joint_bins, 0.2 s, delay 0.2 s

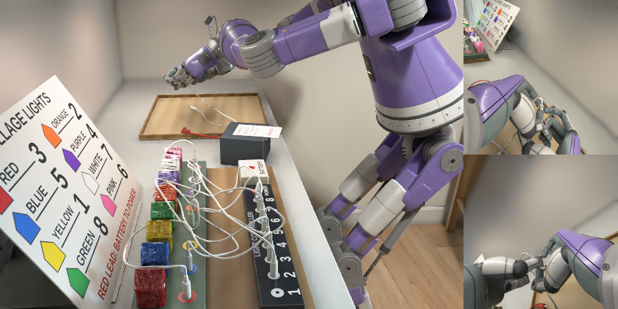R joints 56 61 -51 92 -5 17 148, 563 -190 127, 18 96 -19, 98 -19 0, 16, tips 17 25 106, 17 68 107, 6 44 66, -10 42 60. L joints 92 -14 -83 73 12 -97 161, 566 -198 138, 60 -47 -65, -47 -86 18, 0, tips 16 -35 107, 19 -56 110, 6 -45 63, -10 -42 56. Torso joints 423. Base. Camera 463 1141 465, -4 -92 -40, -100 5 -1

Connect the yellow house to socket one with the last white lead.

128 128 128 128 128 128 128 92 128 127 127 128 128 128 128 128 129 128 128 129 128 128 128 128 128 128 128 0 128 128 128 128 128 128 128 128 128 128 128 128 128 128 128 128
